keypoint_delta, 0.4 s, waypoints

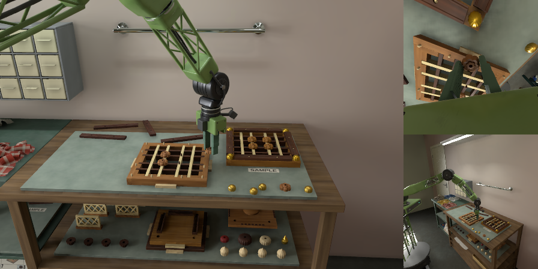R 27 553 1041, 0 100 0, 56 0 -83, 34. Base. Camera 625, 0 42 91, 100 1 0

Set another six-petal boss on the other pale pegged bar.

R416500525519500473477500527 B499500500
